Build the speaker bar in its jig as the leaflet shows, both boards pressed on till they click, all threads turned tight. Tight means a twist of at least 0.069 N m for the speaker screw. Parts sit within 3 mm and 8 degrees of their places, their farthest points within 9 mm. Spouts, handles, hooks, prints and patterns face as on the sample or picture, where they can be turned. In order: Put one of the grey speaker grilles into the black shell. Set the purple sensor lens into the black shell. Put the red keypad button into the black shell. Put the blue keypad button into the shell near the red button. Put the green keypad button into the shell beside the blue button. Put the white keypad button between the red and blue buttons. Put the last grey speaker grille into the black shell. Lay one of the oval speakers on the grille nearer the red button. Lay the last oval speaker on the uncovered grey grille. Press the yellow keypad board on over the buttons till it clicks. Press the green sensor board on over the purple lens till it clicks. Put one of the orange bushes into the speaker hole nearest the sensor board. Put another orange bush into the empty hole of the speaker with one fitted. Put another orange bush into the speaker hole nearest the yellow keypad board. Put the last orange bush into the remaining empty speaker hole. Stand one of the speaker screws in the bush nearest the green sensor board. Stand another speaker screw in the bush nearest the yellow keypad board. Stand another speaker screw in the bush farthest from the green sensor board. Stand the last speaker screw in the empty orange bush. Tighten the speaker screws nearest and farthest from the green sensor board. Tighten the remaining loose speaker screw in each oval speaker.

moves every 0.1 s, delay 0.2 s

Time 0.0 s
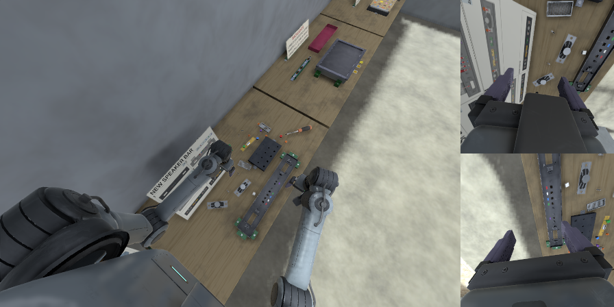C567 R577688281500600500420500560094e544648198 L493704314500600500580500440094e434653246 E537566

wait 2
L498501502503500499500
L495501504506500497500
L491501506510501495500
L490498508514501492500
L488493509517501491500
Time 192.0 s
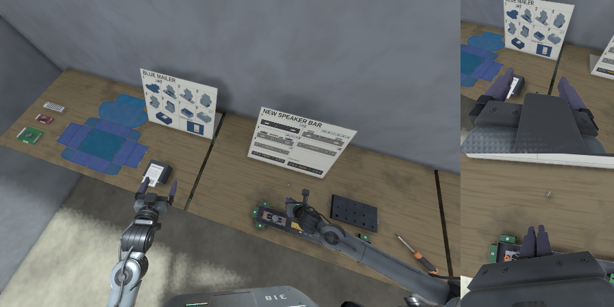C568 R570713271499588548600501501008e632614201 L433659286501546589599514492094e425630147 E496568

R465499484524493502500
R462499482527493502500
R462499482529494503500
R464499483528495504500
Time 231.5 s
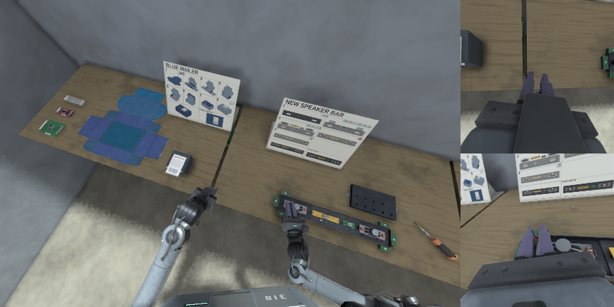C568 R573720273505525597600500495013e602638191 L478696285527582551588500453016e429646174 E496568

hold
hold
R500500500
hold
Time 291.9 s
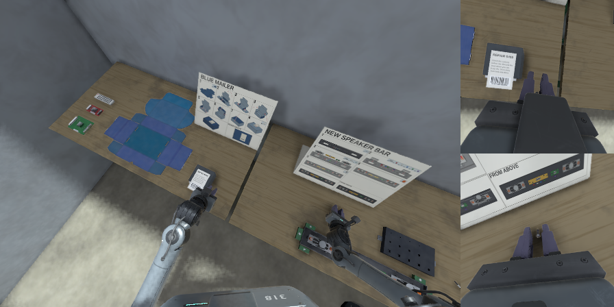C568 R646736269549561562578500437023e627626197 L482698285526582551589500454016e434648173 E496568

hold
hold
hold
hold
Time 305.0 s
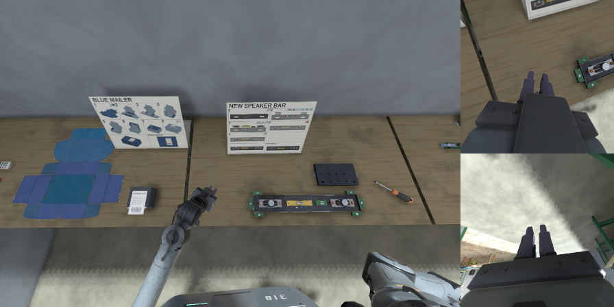C568 R710720166542588478547500588014e607638213 L484695283529582550586500449016e429645172 E496568

B488475447
B491480457
B493485468
R499501501 B496490479
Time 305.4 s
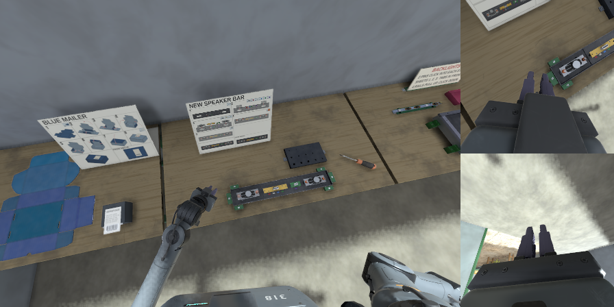C568 R710721171542588478546500589014e608639215 L483696285528582550587500451016e430646174 E496568

B498496491
hold
hold
hold
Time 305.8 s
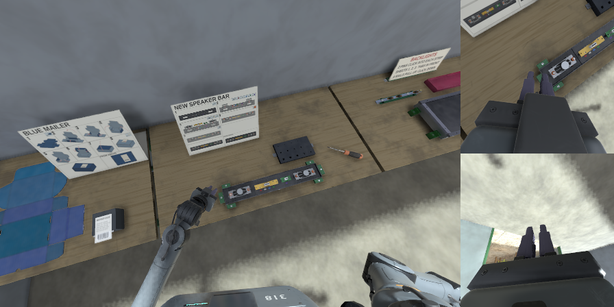C569 R710722173543588480543500591014e607640210 L478697278526582551589500454016e430647166 E496568

hold
hold
hold
R498495503500481500500 L502502500499503501500
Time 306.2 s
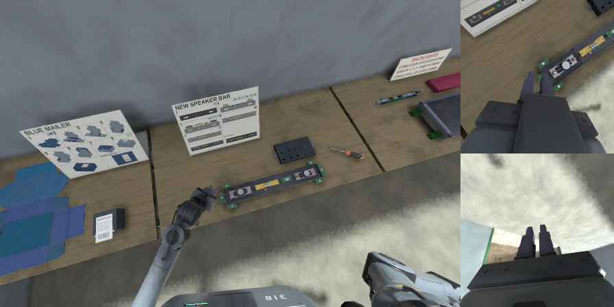C569 R710722173543588480543500590014e607640210 L478697278527582551589500454016e430647166 E496568

R495490507500461501500 L503504500498506501500
R482494517500454502500 L502504500497507501500
R472498531500453503503 L504504500497507501500
R464500543500453504500 L504504501498507502500
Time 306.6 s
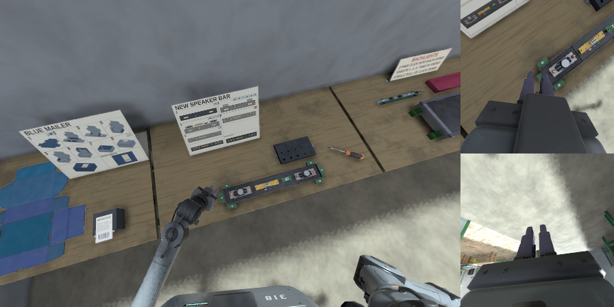C569 R708720175546589496507500600014e603643208 L478698278528583548586500449016e431648167 E496568

R459500547499454505500 L503505500498507502500
R457501549498454505500 L506507500496507503500
R457501550497453504500e487504513 L509510500494507504500
R457501551496453503500 L510512500494507505500
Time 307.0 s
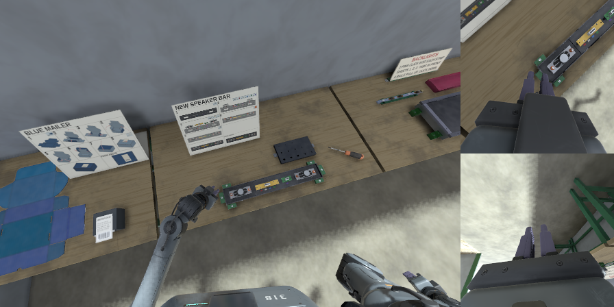C569 R692719193533591523442500581017e593647208 L480700278531586541580500440016e433649170 E496568

R457501551496453503500 L510513500494507505500
R456501550495453503500 L509512499494507506500
R458500550495453502500 L510512499494507506500
R457501550496454501500 L510513500494507506500
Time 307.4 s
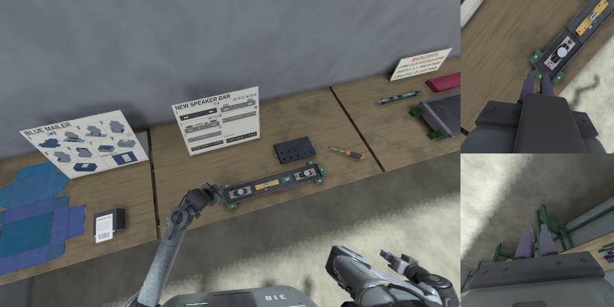C569 R673720214509594532403501524017e586649213 L484706278528591530573500432016e436651178 E496568

R456501549496454500500 L511513500494507506500
R456500550496453498500 L511513500494507507500
R457500550496453497500 L510513500494507507500
R457501550496453497500 L510513500495507507500
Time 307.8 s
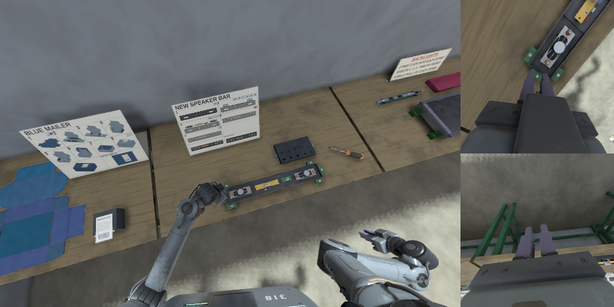C569 R656720233491596525406500465017e580650218 L488711278522595520566500425016e438653187 E496568

R457501549497454497500e484502502 L510513500495507507500
R457501549498454496500e486502500 L509512500496507506500
R457501550498454496500e491502497 L508510500496507505500
R458500549499454495500e496501496 L507509499497507505500
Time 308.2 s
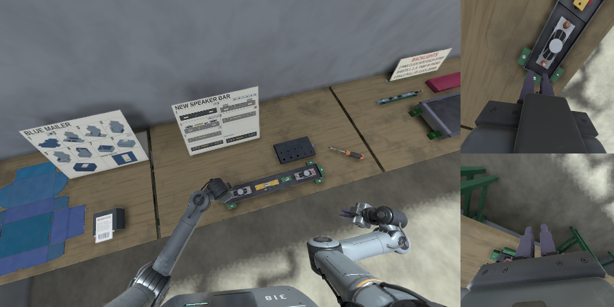C569 R635720257484598507459500409017e573651220 L493717278512599509556500417016e440653197 E496568

R457500550501454495500e504500496 L508508500497507505500
R457501549502454496500e512498499 L506509499497507505500
R457501549502454496500 L507509500497507505500
R458500549503455496500 L505508500498507503500
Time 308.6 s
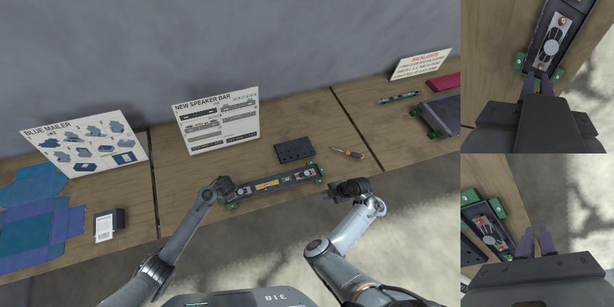C569 R616720278491600497528500404017e572651218 L497721278505600503547500412016e442652204 E496568

R460500547504455497500 L503506500500507501500
R466502539504454498500 L501507499500507501500
R475506529503454500500e526489516 L500507500500507501500
R487514517502455501500e529487513 L501506500499507500500
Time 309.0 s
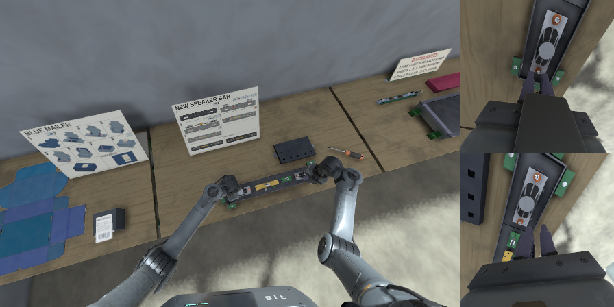C569 R598720299499600498583499444017e581649222 L498725277501600501537500407016e443652209 E496568

R495521506501458501500 L501506500499507500500
R501515500501474500500
R502505500501491500500
hold
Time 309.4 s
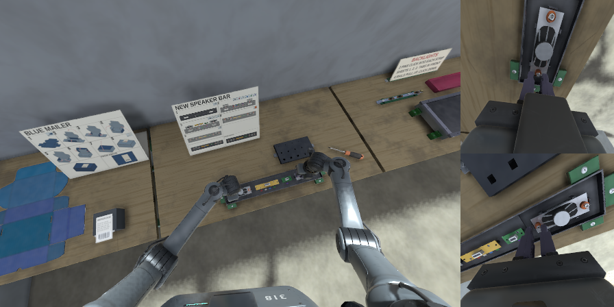C569 R593727304501600499600499505017e593644228 L499728278500600500528499404016e443651212 E496568

hold
hold
hold
R500499501
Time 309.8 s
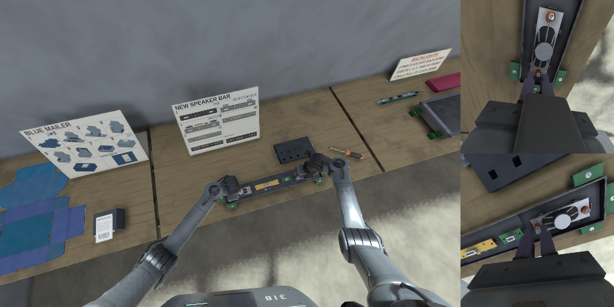C569 R593728304500600500600500508017e595643228 L499728278500600500528499404016e443651212 E496568

hold
hold
hold
R499501500500495501500 L501505499501500501500
R500502500500489501500 L502510498
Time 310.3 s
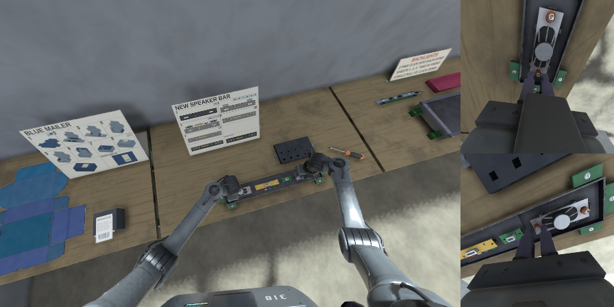C569 R593727305500600500600500508017e595643228 L499728278500600500528499404016e443651212 E496568

R501504500500481500500 L502510499
R500505500500475500500 L501506500
R500505501500478500500 L500503501
R500505500500484500500
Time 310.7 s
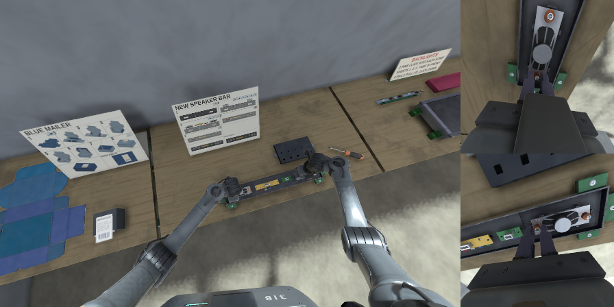C569 R593728304500600500597500524017e598641229 L499731277499600500528500404016e442651214 E496568

R500505499500492500500
R500504500500497501483 L500500499500500500484
R500503500
hold
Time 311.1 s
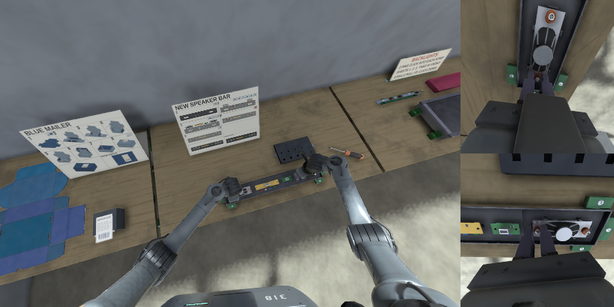C569 R593731304500600500588500548017e600639231 L499732277499600500528501404016e442651214 E496568

hold
hold
hold
hold
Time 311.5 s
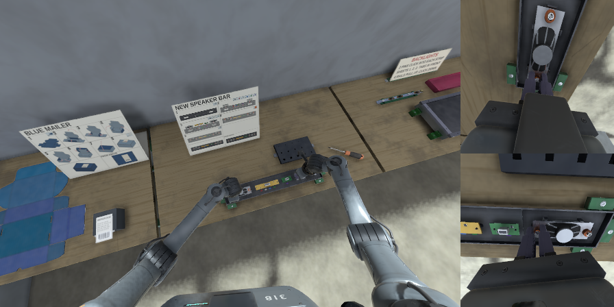C569 R593732304499600500588501548009e600639232 L499732277499600500528501404008e442651214 E496568

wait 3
R499500500
hold
hold
R498500500500517500500e492507495 L500500501500524500500
R498500500500533500500 L500500501500547500500
R498500501500538500500 L500500501500555500500
R499500500500539500500e482510492 L501500500499555500500
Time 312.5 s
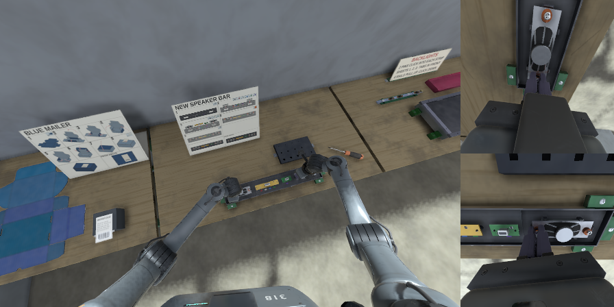C569 R593731304500600500592500539008e599640231 L499732277499600500514501401008e442651215 E496568

R499500500500539500500 L501500500499555500500
R499500500500539500500 L500500500500556500500
R499500500500539500500 L501500501500556500500
R498500500500539501500 L500500501499556500500
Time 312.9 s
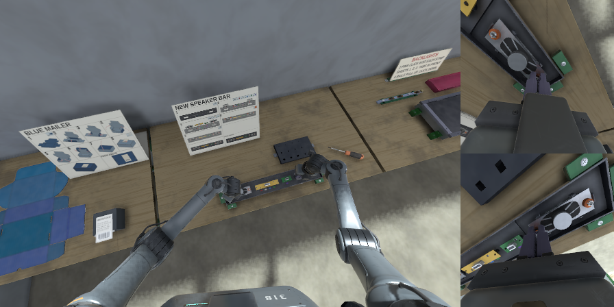C569 R593731305500600500598500483008e592644227 L499732277499600500437500422008e439647226 E496568

R498500500500539501500e479509493 L501500501499556500500
R498500500500539500500 L501500501500556500500
R498500500500539500500 L501500501500556500500
R498500500500539501500 L501500501500556500500
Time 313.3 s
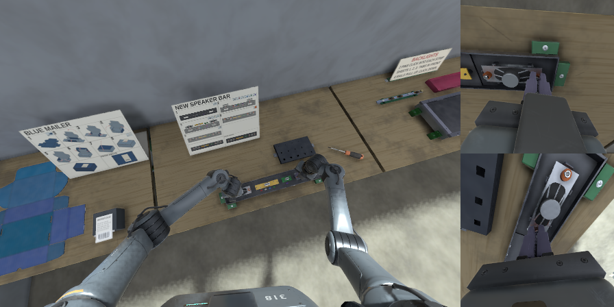C569 R593731305500600500572500431008e585648224 L499732277499600500400499496008e436641238 E496568

R498500500500539501500 L501500501500556500500e500486518
R498500500500539501500 L501500501500555500500
R498500500500539501500 L501500501500555500500
R498500500500539501500 L501500501500556500500
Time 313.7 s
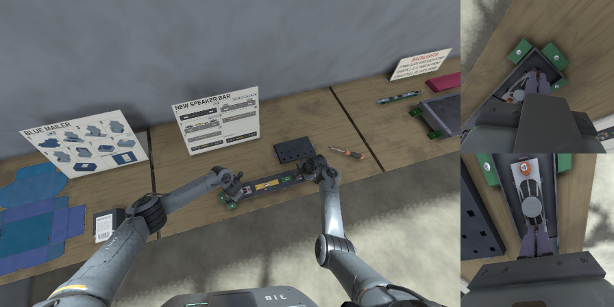C569 R593731305500600500522500402008e578650222 L499731277499600500430499571008e435634248 E496568

R498500500500539501500 L501500501500556500500
R498500500500539501500 L501500500500556500500
R498500500500539501500 L502500500500556500500
R498501500500536501510 L502500500500552500510
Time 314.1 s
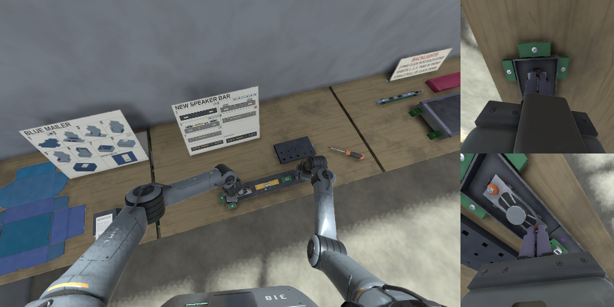C569 R593731305500600500464500407008e573651221 L499731277499600500506500600008e436627256 E496568

R498500500500522500505 L501500500500532500505e509485512
R498500500500508500500 L501500500500512500500
R498500500500502501500
hold
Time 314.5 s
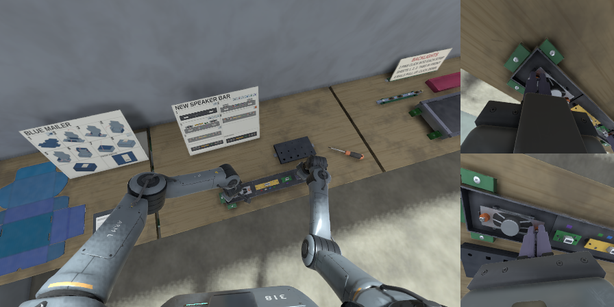C569 R593731305500600500426500432008e569651221 L499732277500600501566500575008e440620262 E496568

hold
hold
hold
hold
R501500500500478500500 L500500500500477500500e500500500
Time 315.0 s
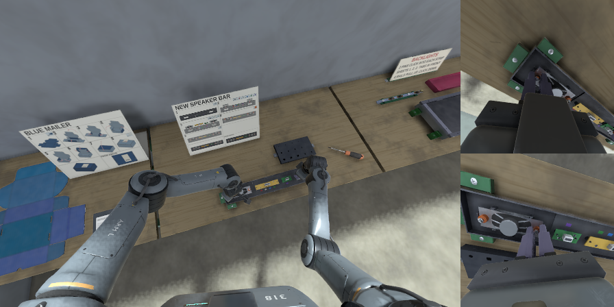C569 R593732305500600500424500435013e568651221 L499732277500600501570500572013e440619263 E496568

R502499500500457500500e509500499 L500499500500454500500
R503499500500450500500 L501499500500447500500
R500500500500449500500 L499500500500446500500e491519483
R499500500500449500500 L499500500500446500500
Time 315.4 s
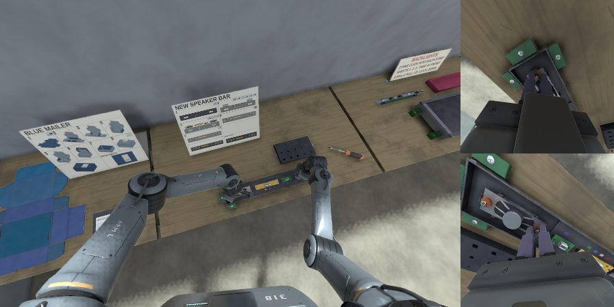C569 R593731305500600500457500410013e570651221 L499731277499600500533500595013e439620262 E496568

R500500500500450500500 L499501500500446500500
R501500500501450501500 L500501501501446500500
R500500500500450501500 L501500500501446500500
R500500500500450500500e519494507 L500500499501446500500
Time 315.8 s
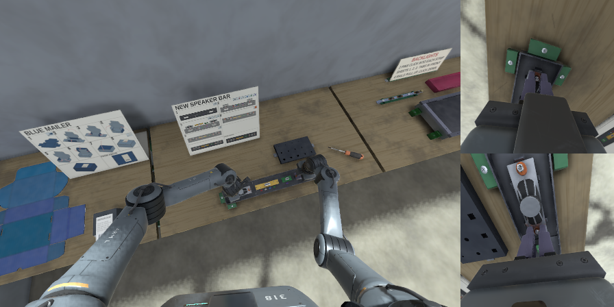C569 R593731305500600500533500406013e578650222 L499732278499600500452500588013e437628255 E496568

R500500500500450500500 L499500500500446500500
R499500500500450501500 L499500500500447500500
R500500500500450501500 L501500500501447500500e500516477
R501500500500449500500 L501500500501446500500
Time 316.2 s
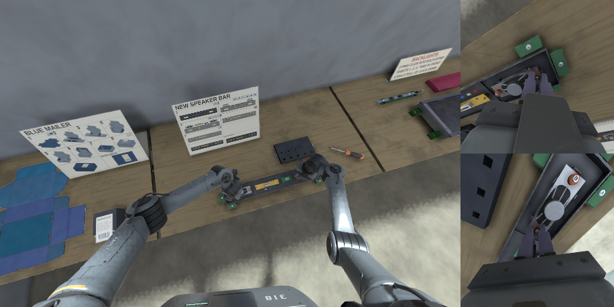C569 R593731305500600500590500456013e587647225 L499731277499600500403499525013e435635247 E496568

R500500499500449500500e520489509 L500501499500446500500
R500500500500450501500 L500500500501447500500
R499500501500450501500 L500500500501447500500
R500500501500450500500e521482514 L501501500501446500500
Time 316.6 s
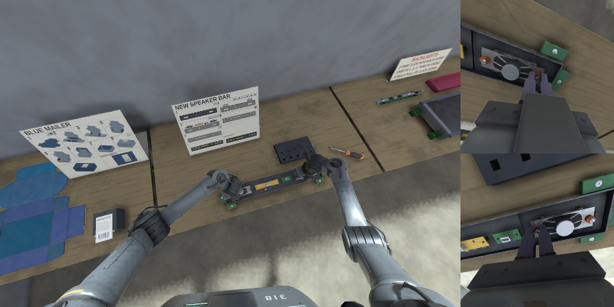C569 R593731304500600500595500531013e597641230 L499731277499600500416499446013e436642237 E496568

R500500500500453500487e524477517 L501501500500450500488
R501500499500471500500 L500500499500469500500
hold
R498501499500499501500
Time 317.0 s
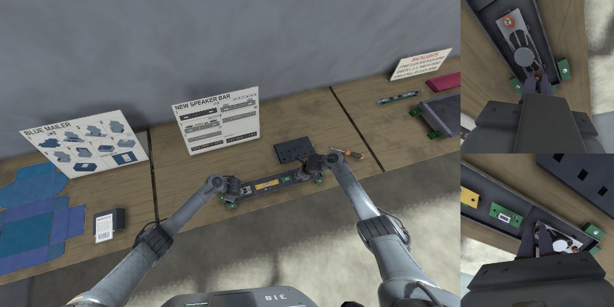C569 R593731305500600500551500586013e607633236 L499731277499600500476499403013e439647226 E496568

R499500500
hold
L499500501500500500500
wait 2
R499500500500524500500e500499502 L500500500500523500500
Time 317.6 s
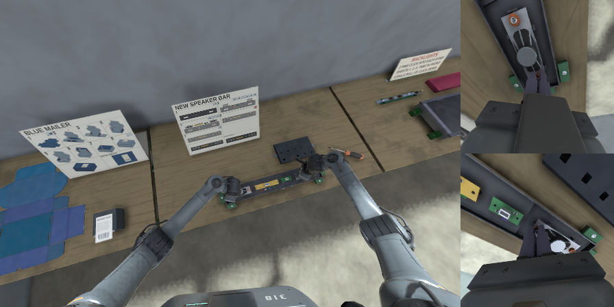C569 R593731304500600500549500587008e608632237 L499731277500600500479500402008e439647225 E496568

R499500500500548500500 L500500500500546500500
R499500501500557500500 L500501501500553500500
R499500501500557500500 L500501501500554500500
R499500501500557500500e484515490 L500501501500554500500e496487524
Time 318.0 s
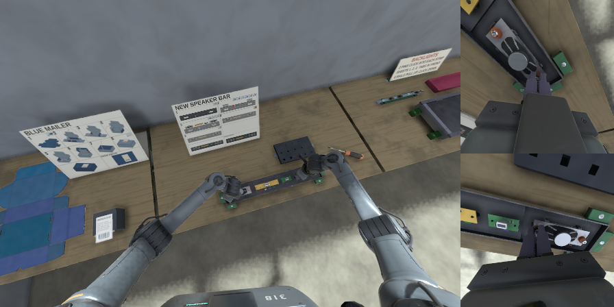C569 R593732304500600500583500556008e607633236 L499732277500600500440500420008e438645230 E496568

R499500501500557501500 L500501501500554500500
R500500501500557501500 L500501501500554500500
R500500501500557500500e478515488 L500501502500555500500
R500500501500557500500 L500501502501555500500
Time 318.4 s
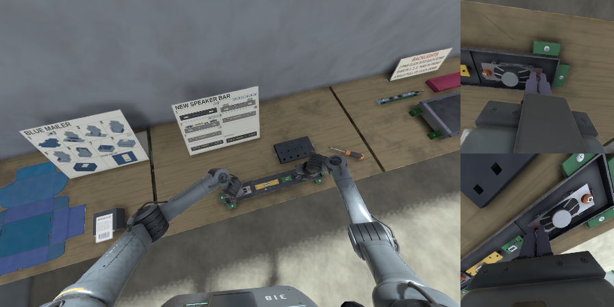C569 R593731304500600500596500473008e601638232 L499731277500600500401500490008e436639241 E496568

R500500501500557500500 L500501502501554500500
R500500501500557500500e473513489 L501501502500554500500
R500501501500557500500 L501501502500554500500
R500501501500557500500 L501501501500554500500
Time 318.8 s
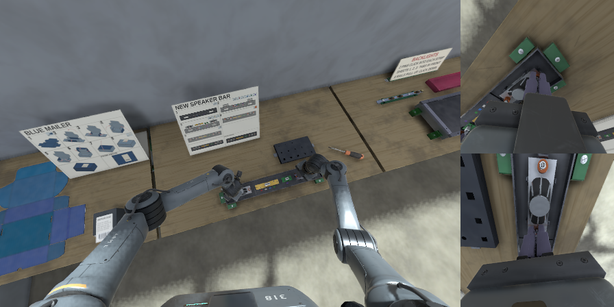C569 R593731305500600500542500409008e592644227 L499732277500600500425500566008e435632250 E496568

R500501500500557500500 L501501501500554500500e504487513
R500501500500557500500 L501501501500554500500
R500501500500558501500 L501501501500555500500
R499501499500557501500 L501501500500555500500
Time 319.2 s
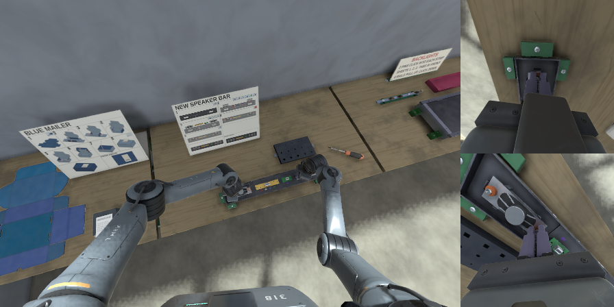C569 R593732305500600500458500409008e581649223 L499732277500600500497500600008e437626257 E496568

R499501499500553500510 L500501500500551500510
R499501499500533500505 L500501500500532500505
R499501499500512501500
hold
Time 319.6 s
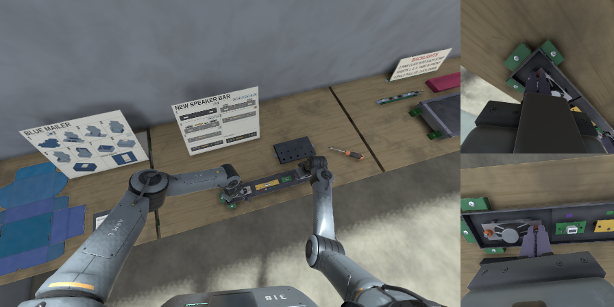C569 R593731305500600500406500467008e572651221 L499731278500600500566500575008e440619263 E496568

hold
hold
hold
hold
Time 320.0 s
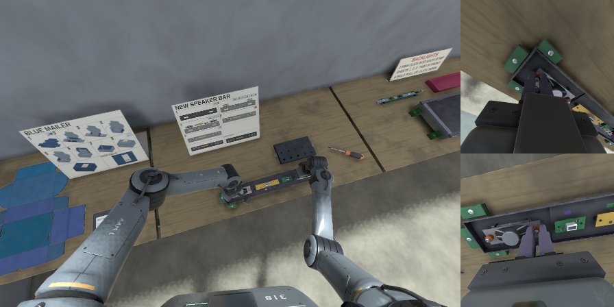C569 R593732305499600500404499472013e571651221 L499731278500600500569500572013e441618264 E496568

R500500500500477500500 L502500498500479500500
R501499500500455499500 L502500498500458500500
R501499500500447499500 L501500499501450500500
R500500500500447500500 L500500500501450500500
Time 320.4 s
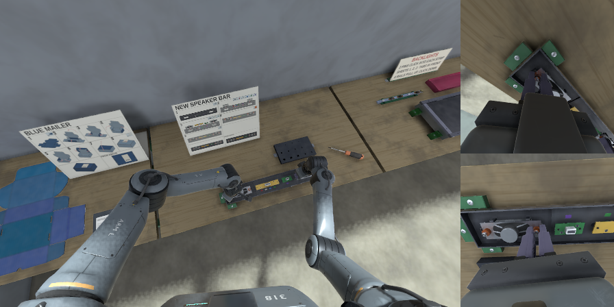C569 R593731305499600500413500450013e572651221 L499731277499600500552500585013e441619263 E496568

R500500501500447501500 L500500500500450500500
R500500500500447501500e519494507 L500500500500450500500e493517484
R501499500500447500500 L500500500501450500500
R499500500500448500500 L499501499501450500500
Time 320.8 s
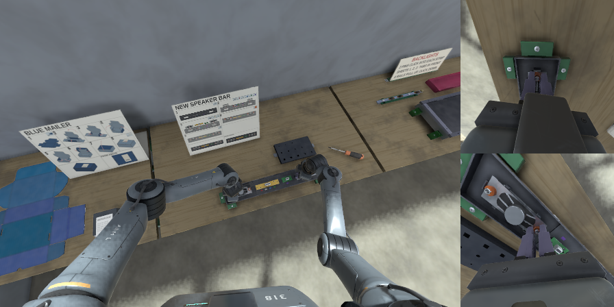C569 R593731305500600500477500403013e581649223 L500731277499600500478500598013e438625258 E496568

R500500501500448500500 L501500500500450499500
R501500500500448501500e522488510 L500500500500449499500
R500500500500448501500 L499500500500450500500
R499500500500447500500 L500501499500450500500
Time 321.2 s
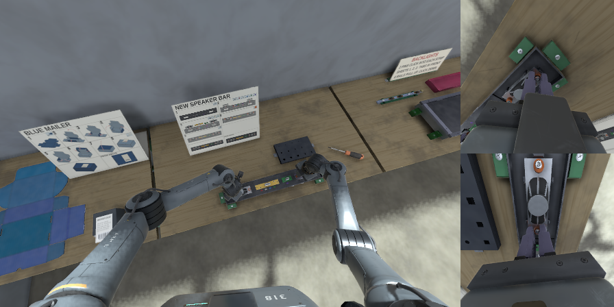C569 R593731305500600500554500416013e591645227 L499731277500600500417500555013e436632251 E496568

R500499500500447500500e519488510 L501500500501450500500
R500499500500447501500 L501500500501450500500
R499501499500447501500 L500500500500450500500
R501500500500448500500 L500500500500450500500e505514475
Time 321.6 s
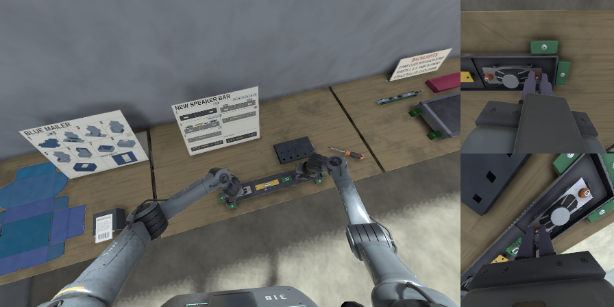C569 R593731305500600500596500472013e600639231 L499731277500600500400500491013e435638243 E496568

R500500500500448500500e512489508 L500500500500450500500
R500500500500447500500 L500501499500450500500
R500500500500447501500 L500501500501450500500
R500500501500451501487 L501500500501453500487
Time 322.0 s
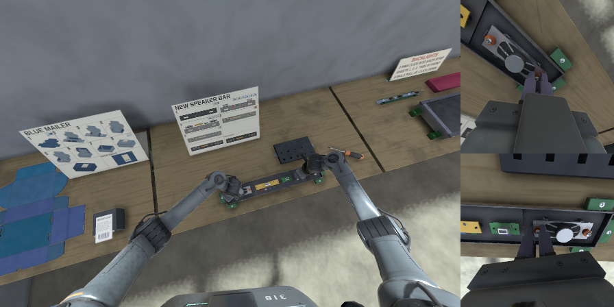C569 R593731304500600500581500558013e607634236 L499731277500600500442500418013e437644232 E496568

R500501500500470500500e507489508 L500500500500471500500
R500500499500490500500
R500500501
R499500500500500500500
